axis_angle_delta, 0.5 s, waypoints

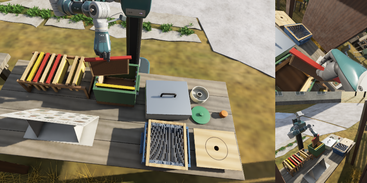R 586 -81 388, 0 0 -100, 98 20 0, 6, tips 15 31 124, 16 59 126, 7 45 63, -10 42 56, -22 41 51. Base. Camera 1144 87 1052, -50 0 -87, -9 99 5

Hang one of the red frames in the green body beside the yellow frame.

position: 1.1 3.0 -2.3; rotation: 0.00 -0.01 -1.00 11.8; gripper: 0.0; thumb: 0.1 1.3 -0.4; index: 0.2 -1.3 -0.4; middle: 0.0 0.0 0.0; ring: 0.0 0.0 0.0; little: 0.0 0.0 0.0
base: 0.0 0.0 0.0
